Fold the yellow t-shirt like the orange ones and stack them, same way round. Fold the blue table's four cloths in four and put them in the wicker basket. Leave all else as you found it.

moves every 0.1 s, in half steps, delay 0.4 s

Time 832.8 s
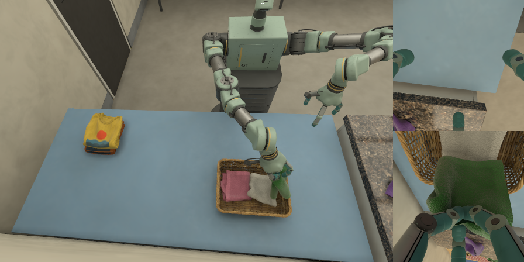C560 R564708313539588474558499582004t500501645i503509648m483510643e517667394 L616697378499600493450506586120t500568646i559466646m441466646e675641421

R489538504
R482540504500500500500
R474540505501500502500
R471540507501500504500
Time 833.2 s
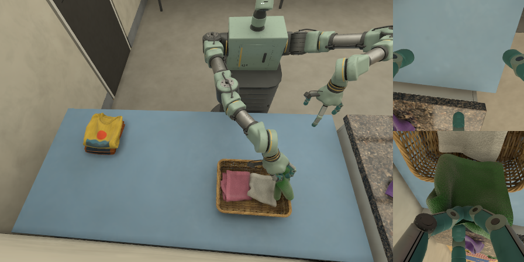C560 R567712312542587473557498582004t500501645i503509648m483510643e517670394 L616697378499600493450506586120t500568646i559466646m441466646e675641421

R464540507504500505500
R462540508
R460540508504500505500
R460536507502500506500
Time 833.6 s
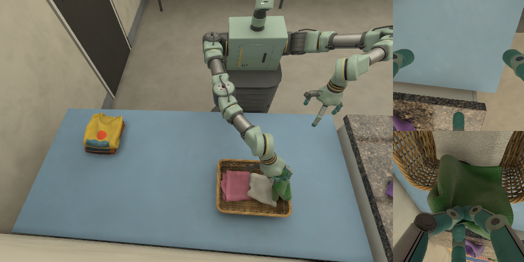C560 R566718312542587473557498582004t500501645i503509648m483510643e513674393 L616697378499600493450506587120t500568646i559466646m441466646e675641421

R460534507502502506500
R460534507502500506500
R460534508502500506500
R460532507502500506500
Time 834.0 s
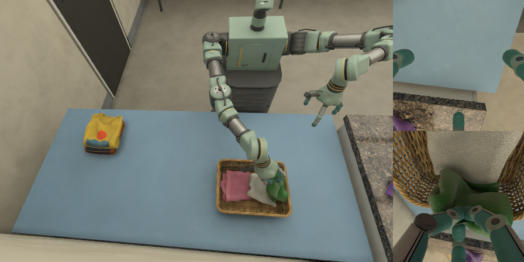C560 R560725312540588475557497582004t500501645i503509648m483510643e509677393 L616697378499600493450506587120t500568646i559466646m441466646e675641421

R464530507503500507500
R464528507503502507500
R466526506503502507500
R467524508503502507500
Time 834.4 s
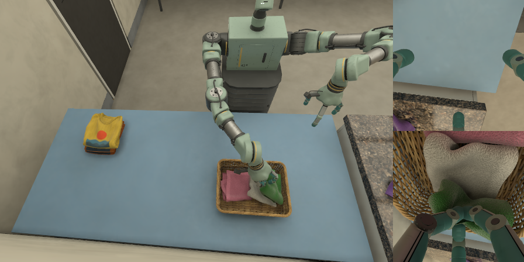C560 R555730312537590476557498582004t500501645i503509648m483510643e505680392 L616697378499600493450506587120t500568646i559466646m441466646e675641421

R469520507502500506500
R473518508502500506500
R475514507502500506500
R479512506
